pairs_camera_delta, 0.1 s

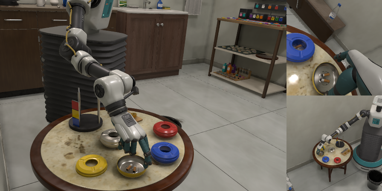R -31 185 780, -6 93 37, 74 29 -61, 96, tips 15 -13 123, 24 106 124, 6 106 126, -10 40 66, -21 39 59. Base. Camera 1030, 6 -92 -38

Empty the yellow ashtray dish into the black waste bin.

position x=-1 y=+0 z=+0 rotation rx=-0.1 ry=+0.0 rz=+0.0 thumb thumb_x=+0 thumb_y=+0 thumb_z=+1 index index_x=+0 index_y=+0 index_z=+0 middle middle_x=+0 middle_y=+0 middle_z=+0 ring ring_x=+0 ring_y=+0 ring_z=-1 little little_x=+1 little_y=+0 little_z=+0 | base forward=+0 left=+0 turn_left=+0.0
